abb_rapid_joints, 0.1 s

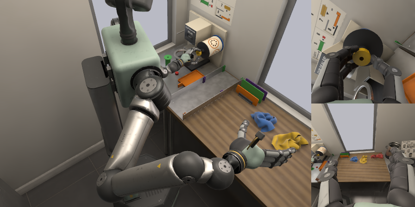R joints 110 136 -67 118 -58 41 171, 319 -553 673, 90 32 -29, 33 -94 -3, 126, tips 0 -75 145, 23 74 147, 0 74 147, -23 74 147. L joints -2 33 -30 78 47 4 71, 608 438 211, 96 27 5, 18 -47 -87, 36, tips 0 24 144, 23 -19 145, 0 -30 147, -23 -16 144. Torso joints 941. Base. Camera -100 -846 1317, 18 64 -75, 95 -32 -4
T_ROB_R: MoveAbsJ [109.8,136.4,-67.1,118.5,-58.3,40.9,171.3], vmax, fine, tool0;
T_ROB_R: g_MoveTo 126.1;
T_ROB_R: Set_thumb [0.0,-75.3,145.1];
T_ROB_R: Set_index [23.0,73.6,146.7];
T_ROB_R: Set_middle [0.0,73.6,146.7];
T_ROB_R: Set_ring [-23.0,73.6,146.7];
T_ROB_L: MoveAbsJ [-2.2,33.4,-30.4,77.7,46.6,4.1,71.5], vmax, fine, tool0;
T_ROB_L: g_MoveTo 36.2;
T_ROB_L: Set_thumb [0.0,24.3,144.2];
T_ROB_L: Set_index [23.0,-18.5,145.5];
T_ROB_L: Set_middle [0.0,-29.6,147.4];
T_ROB_L: Set_ring [-23.0,-16.5,144.5];
Set_torso [941.2];
Set_base [0.0,0.0,0.0];

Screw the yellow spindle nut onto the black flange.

T_ROB_R: MoveAbsJ [109.8,136.4,-67.1,118.5,-58.3,40.8,171.4], vmax, fine, tool0;
T_ROB_L: MoveAbsJ [-1.9,33.7,-30.8,77.6,46.6,3.9,70.0], vmax, fine, tool0;
T_ROB_L: g_MoveTo 21.3;
T_ROB_L: Set_thumb [0.0,3.3,136.2];
T_ROB_L: Set_index [23.0,-8.8,142.4];
T_ROB_L: Set_middle [0.0,-5.9,140.6];
T_ROB_L: Set_ring [-23.0,-11.5,142.7];
Set_base [0.3,0.0,0.0];
